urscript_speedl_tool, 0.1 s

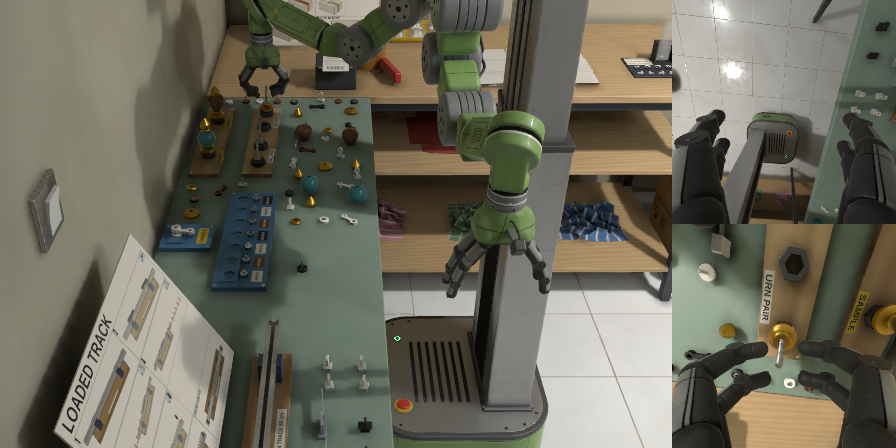R -201 951 2061, 0 100 0, -98 0 -18, 29, tips 18 -23 130, 18 22 130, -18 22 130, -18 -22 130. L 251 806 1038, 0 100 0, -100 0 -7, 126, tips 18 74 147, 18 -74 147, -18 -74 147, -18 74 147. Base. Camera 1016, 0 56 83, 100 1 0

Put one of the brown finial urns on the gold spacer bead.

speedl(in_tool([0.009, -0.007, -0.101, 0.00, 0.00, 0.00]), a=5) # right
rq_move(191) # right
set_thumb([0.000, -0.016, -0.003]) # right
set_index([0.000, 0.036, 0.000]) # right
set_middle([0.000, 0.031, 0.004]) # right
set_ring([0.000, -0.033, -0.003]) # right
speedl(in_tool([0.000, 0.000, 0.000, 0.00, 0.00, 0.00]), a=5) # left
rq_move(0) # left
set_thumb([0.000, 0.000, 0.000]) # left
set_index([0.000, 0.000, 0.000]) # left
set_middle([0.000, 0.000, 0.000]) # left
set_ring([0.000, 0.000, 0.000]) # left
set_base([0.000, 0.000, 0.00])
